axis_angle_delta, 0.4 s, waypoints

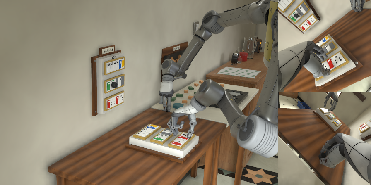R 563 -297 34, 0 0 -100, 0 100 0, 16, tips 16 32 134, 26 64 135, 7 63 135, -11 45 61. L 426 108 78, 0 0 -100, -97 25 0, 43, tips 14 -21 135, 26 -80 136, 7 -80 135, -11 -44 71. Camera 269 1413 647, 25 -92 -29, -96 -26 2

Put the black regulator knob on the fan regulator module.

right position: -0.5 3.8 2.1; rotation: 0.05 -0.14 -0.99 2.8; gripper: 0.1; thumb: 0.2 2.3 -0.8; index: -0.3 -1.2 -0.5; middle: -0.1 -1.0 -0.5; ring: 0.0 0.2 -0.1
left position: 0.8 3.5 1.5; rotation: 0.03 0.01 -1.00 8.2; gripper: 6.6; thumb: -0.2 1.3 0.0; index: 0.0 -1.4 0.0; middle: 0.0 -1.3 0.0; ring: 0.0 0.0 0.0
